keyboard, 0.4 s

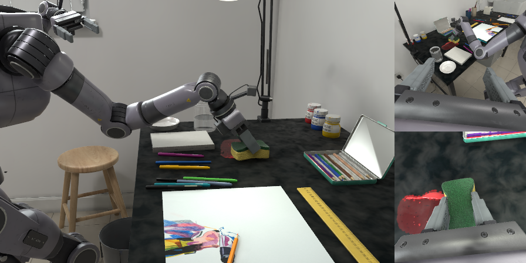R 149 371 1000, 58 80 13, 23 -2 -97, 43. L -389 96 1350, 73 33 -60, -67 23 -70, 94. Camera 1158, 0 32 95, 100 0 0

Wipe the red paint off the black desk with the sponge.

R> d3 f9 s2 x2
